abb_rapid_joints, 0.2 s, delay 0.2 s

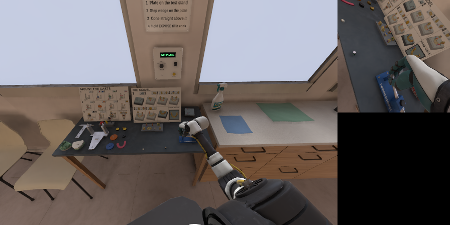R joints 9 27 96 34 -67 -12, 489 -358 65, 0 -1 -100, 97 24 0, 8, tips 15 35 124, 24 57 125, 6 58 125, -10 42 56, -22 42 51. Torso joints 458. Base. Head -26 41. Camera 67 -42 729, 68 -32 -66, -43 -90 0
MoveAbsJ [8.7,26.9,95.7,34.0,-67.3,-11.8], vmax, fine, tool0;
g_MoveTo 7.9;
Set_thumb [14.7,34.6,124.0];
Set_index [24.0,57.4,125.5];
Set_middle [6.1,57.6,125.4];
Set_ring [-10.0,42.0,56.3];
Set_little [-21.8,42.0,51.2];
Set_torso [457.7];
Set_base [0.0,0.0,0.0];
Set_head [-25.5,40.8];

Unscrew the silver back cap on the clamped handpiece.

MoveAbsJ [22.9,30.7,77.4,61.8,-85.5,-63.8], vmax, fine, tool0;
g_MoveTo 0.0;
Set_thumb [15.3,42.0,121.8];
Set_index [22.8,52.7,123.6];
Set_middle [6.1,52.9,123.7];
Set_ring [-10.1,42.1,56.2];
Set_little [-21.4,41.9,51.1];
Set_base [0.1,-0.1,0.0];
Set_head [-25.5,40.7];
